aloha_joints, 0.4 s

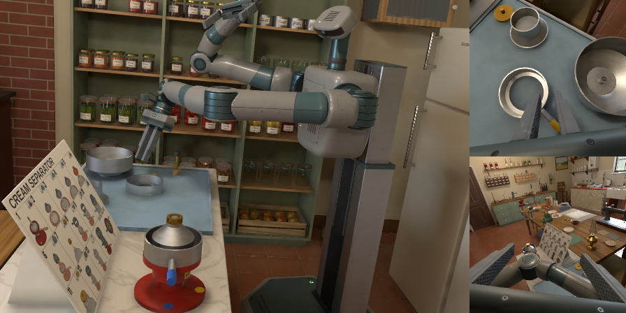R joints 95 30 -23 129 -94 91 61, 464 -54 597, 55 77 -32, 73 -63 -27, 128. L joints 88 -3 -92 72 -115 96 109, 712 -66 109, 36 25 -90, 56 -83 0, 26. Torso joints 638. Base. Camera 801 1526 601, -25 -93 -28, -97 23 9
[1.544, -0.046, -1.611, 1.263, -2.015, 1.678, 1.896, 0.20, 1.652, 0.518, -0.403, 2.253, -1.642, 1.593, 1.065, 1.00, 0.638, 0.000, 0.000, 0.000]

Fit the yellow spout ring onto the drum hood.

[1.532, -0.041, -1.619, 1.256, -2.025, 1.663, 1.890, 0.20, 1.652, 0.518, -0.403, 2.253, -1.642, 1.593, 1.064, 1.00, 0.638, 0.000, 0.000, 0.000]
